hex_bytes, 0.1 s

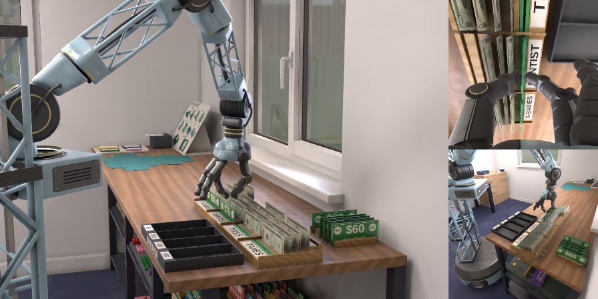R 18 428 1878, -6 100 -1, -96 -6 -28, 3, tips 0 -14 175, 30 95 176, 0 12 178, -30 96 176. Base. Camera 539, 0 15 99, 100 0 0

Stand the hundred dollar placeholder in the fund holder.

88976775E8397FA8DAF7D8007F480180084A7CF80080080080085A7C3800800800
